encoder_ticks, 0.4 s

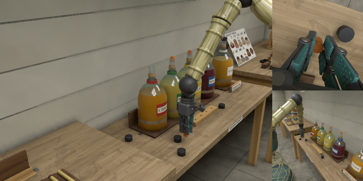R joints 129 -6 40 112 -53 -34 74, 578 133 100, 1 1 -100, -9 100 1, 17. Torso joints 564. Base. Camera -131 1107 770, 69 -63 -36, -68 -73 -3
3516,1983,2501,3320,1442,1661,2888,17,564,0,0,2048

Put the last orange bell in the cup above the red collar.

3557,2057,2559,3283,1500,1538,2805,14,564,0,0,2048
